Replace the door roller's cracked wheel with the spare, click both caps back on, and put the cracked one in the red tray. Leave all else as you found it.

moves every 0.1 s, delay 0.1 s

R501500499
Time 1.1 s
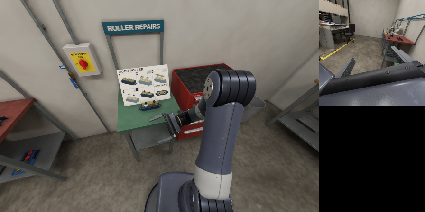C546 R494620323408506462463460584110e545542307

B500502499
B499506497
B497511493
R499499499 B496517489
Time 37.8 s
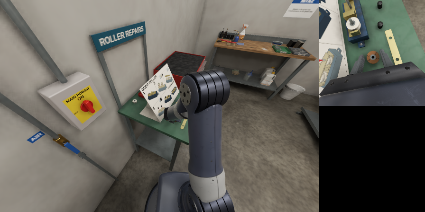C546 R533660376527581552588500453047e528540302

R484491479500494500509
R475489469501491500500
R466487465501489500500
R458487468501487500500
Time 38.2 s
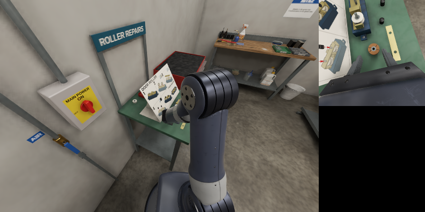C546 R526656368523581554592500461060e527536295

R453489474501485500500
R450492484501484500500
R446494493501483500500
R445497503501483500500
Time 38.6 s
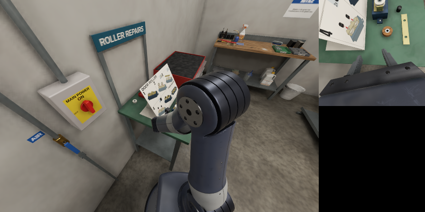C545 R503651357510579560599500484060e521533285

R444499509501483501500
R445499513501483501500
R446499515501484501500
R446500518501485501500
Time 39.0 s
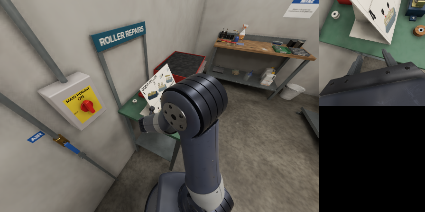C545 R479650361494578562600500510060e513537288

R449501522501486501500
R453501529501489500500
R461501535501494500500
R468502542
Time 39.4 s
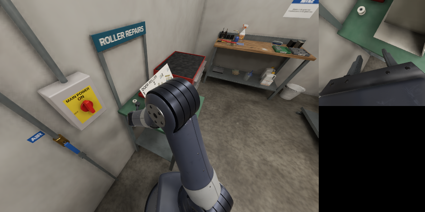C545 R457650372483577561596499527060e504544296

R477502547500502501500
R485502551500506501500
R492502552501509501500
R497503554501511500500
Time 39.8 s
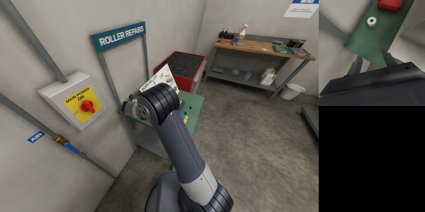C546 R448651390485577562597500524060e500553304

R498503554501512500500
R499503554501512500500
R499502551501512500500
R499502541501510501500
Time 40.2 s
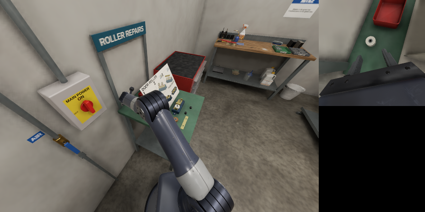C546 R447653417497577564600499505060e493575320

R500501529501507501500
R501499515
R501499504500501500500
hold
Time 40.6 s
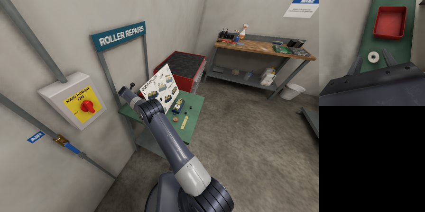C546 R446654427502577564600500497060e492584324

hold
hold
hold
R501498499
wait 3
R501507500
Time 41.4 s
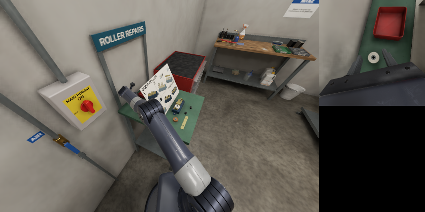C546 R446654428502577564600500497060e492585324

R500516500
R500518500
R500514499
R501509499
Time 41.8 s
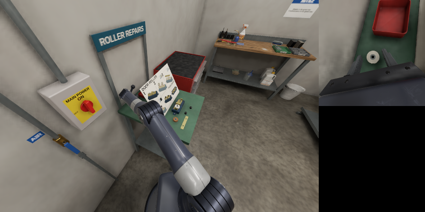C546 R446660428502577564600500497060e491588325

R501506499
R501502499
hold
hold
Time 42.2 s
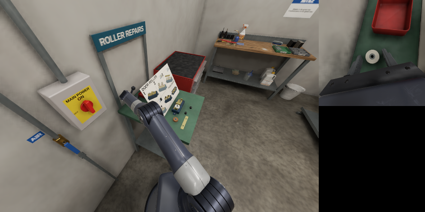C546 R446663428502577564600500497060e491590326

hold
R501499499501500500460
R501499499501500500460
R500498499500500500460
R500498499500500500460
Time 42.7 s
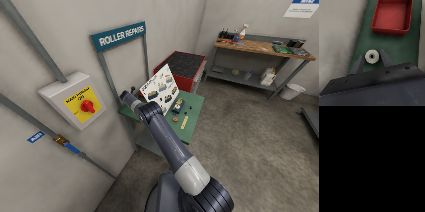C546 R446663428502577564600500497039e491589325

R501499499500500500460
hold
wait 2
R501491499
R501483497
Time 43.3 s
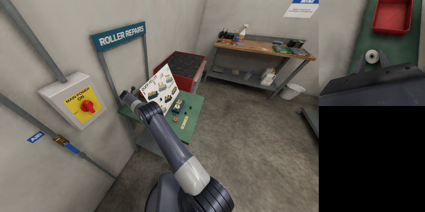C546 R446663428502577564600500497038e491589325

R501479489
R501481478500498500500
R501484464500494500500
R503490453500491500500
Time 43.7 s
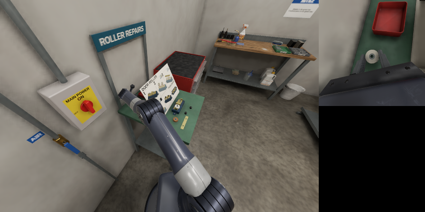C546 R446656423501576564600500498038e492580322

R505492447500489500500
R505494447499488500500
R505496448499489500500
R506496447499489500500
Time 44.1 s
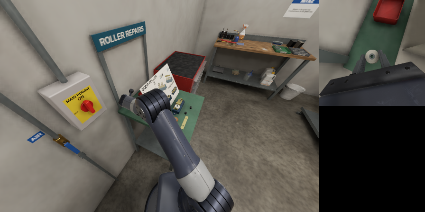C546 R447652400490576564599500516038e498557308

R510495448500490500500
R516495451500493500500
R524495454
R531494459499501499500
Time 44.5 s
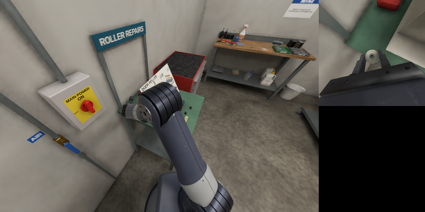C546 R452650378482576562596500528038e504545296

R539494466500506499500
R545495471500510500500
R549495477500513500500
R552495482500515500500
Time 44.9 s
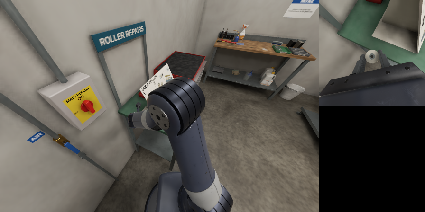C545 R469648363488577563598500519038e513536287

R553495485500516500500
R554495486500516499500
R554495487501516499500
R554495489501517499500
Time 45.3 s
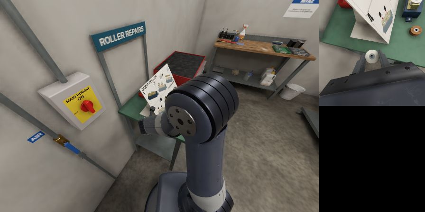C545 R491646356502577564600500496038e521532280

R555494496500517500500
R554495506500516500500
R550496519500514499500
R544496530500512499500
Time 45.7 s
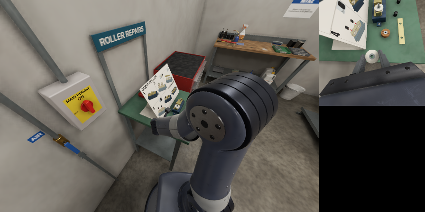C545 R511645355515577562597501476038e527530278

R534497539500509500500
R526498545500507500500
R522498549500505499500
R520497550500504499500
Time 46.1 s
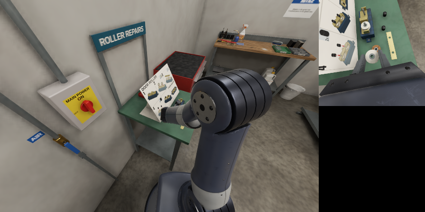C546 R528644373525577559592500461038e530533290

R519497550500504500500
R519498550501504500500
R519499550501503500500
R519499548500503500500
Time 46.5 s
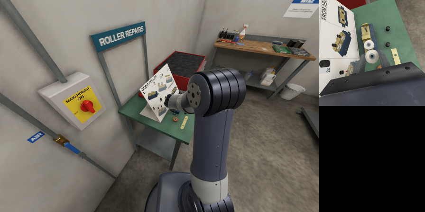C546 R535643391528577558590500457038e532538300

R520501548500503500500
R520504545
R517505536
R513504524
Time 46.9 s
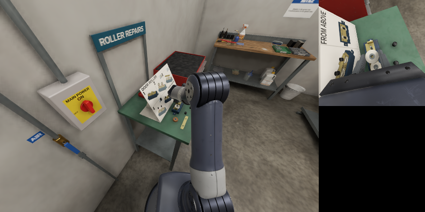C546 R544644414530577556588499453038e535549315

R507502512
hold
hold
hold
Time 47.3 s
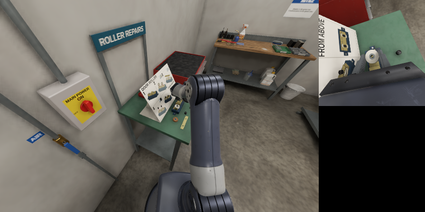C546 R547645418530577557588500453038e536551317

hold
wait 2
R501502499
R500504498
R500504498
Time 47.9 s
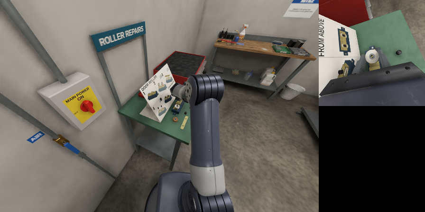C546 R547646418530577557588500453038e535551318

R500503499
R501503499
R501503499
hold
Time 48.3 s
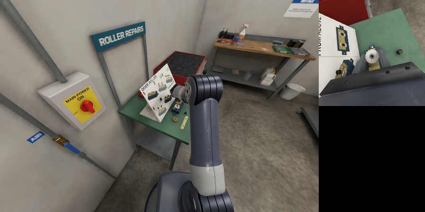C546 R547648418530577557588500453038e535552318

hold
hold
R500504499
R500510499
R500512499
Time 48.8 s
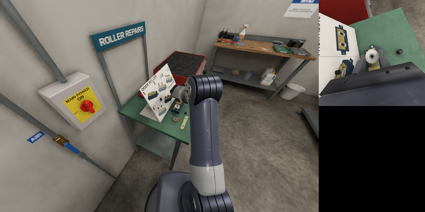C546 R547650418530577557588500453038e535553320

R501510499
R501507499
R501504499
R500502499
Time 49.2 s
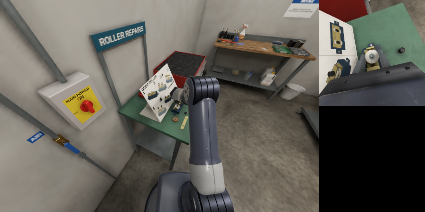C546 R547654418530577557589500453038e535554321

hold
hold
hold
R501499499501500500514
R501499499501500500509
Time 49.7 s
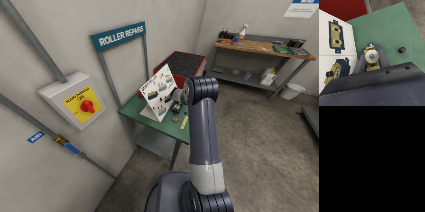C546 R547655418530577557588500453038e535555321

R501498499500500500500
hold
R500499499
hold
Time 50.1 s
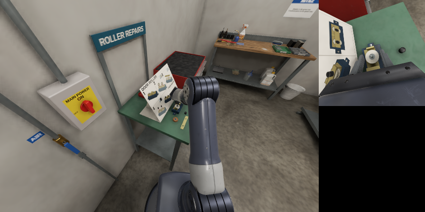C546 R547654419530576557588500453047e535555321

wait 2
R501490498
R501481499
R500477499
R500480497
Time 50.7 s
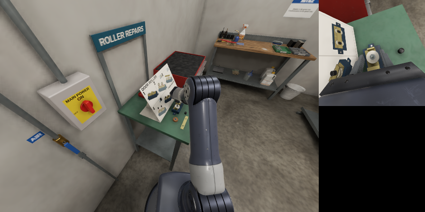C546 R547651418530576557589500453047e535553320

R501483489
R502485479499500501493
R503490467
R504495457498500501493
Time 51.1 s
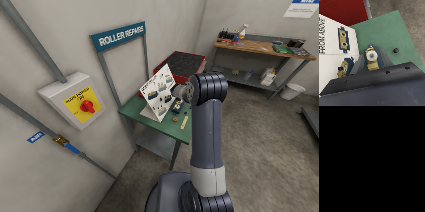C546 R547643412530577556589500453041e536545311

R504499451498500501500
R505502450498500501500
R504507452498500501500
R504511454498500501500
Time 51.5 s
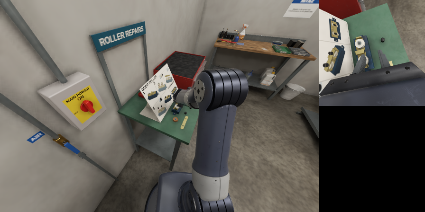C546 R548643392528579555589500454038e537537299

R504518458498500501500
R504523463
R503522471
R501515480499500501500
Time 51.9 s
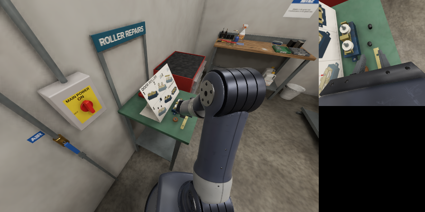C546 R550652375527580553589500454038e538535296

R501508489
R501502496
hold
hold
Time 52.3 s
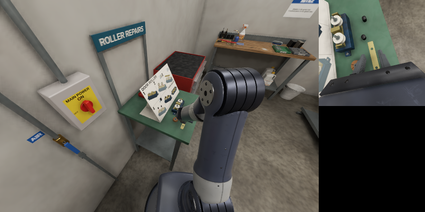C546 R550655371527581552589501454038e538535296

hold
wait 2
R500509500
R500518500
R500519500
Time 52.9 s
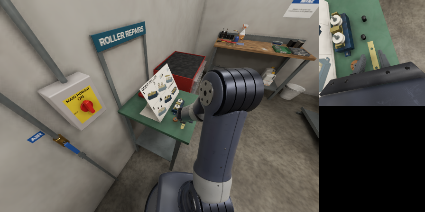C545 R550657371527581552589500454038e538537300

R500515500
R500510499
R501505499
R501502499
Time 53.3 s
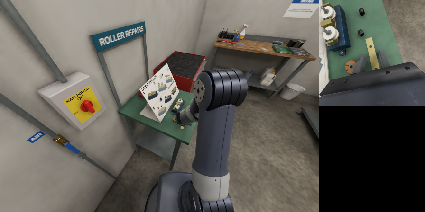C546 R549663371527581552589500454038e537540304

hold
hold
R501500498
R501500497500500499462
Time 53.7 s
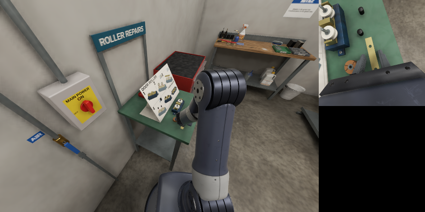C546 R550664371527581552589500454038e537540304

R501499497
hold
hold
hold
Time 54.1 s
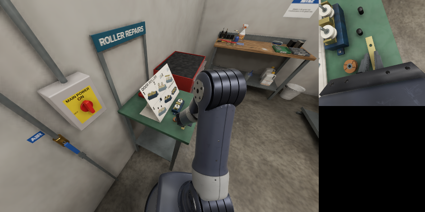C546 R550664370528581552589500454007e537540304

hold
hold
hold
R501500500500500500538
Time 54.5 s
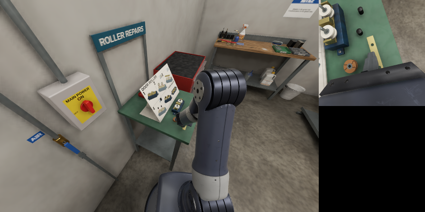C546 R550664370528581552589500454000e537540304

hold
hold
R500500499
hold
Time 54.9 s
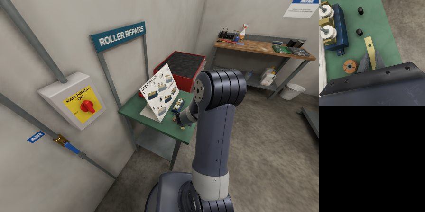C546 R550664370528581552589499454029e537540304

hold
hold
hold
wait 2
R500494500
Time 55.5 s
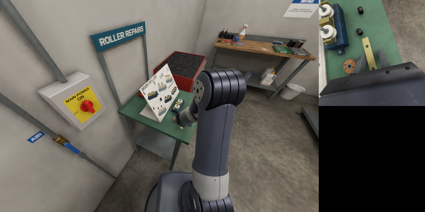C546 R550664370528581552589499454038e537540304

R500489499
R500487499
R500488500
R498486502500498501500
